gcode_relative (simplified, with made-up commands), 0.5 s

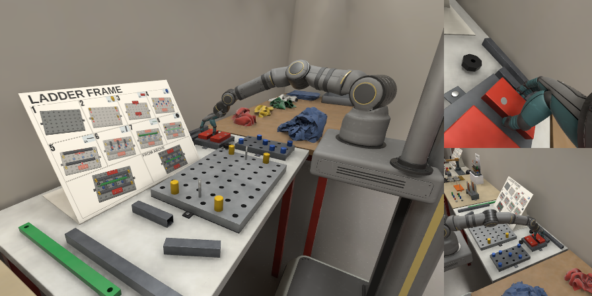R 703 -61 15, 0 0 -100, 100 0 0, 44, tips 13 10 105, 21 67 105, 6 67 105. Base. Camera 89 883 388, 46 -81 -37, -86 -50 3

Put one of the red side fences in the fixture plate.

G91 G1 X-25.5 Y32.3 Z55.6 A0.0 B0.0 C0.0 S29.2
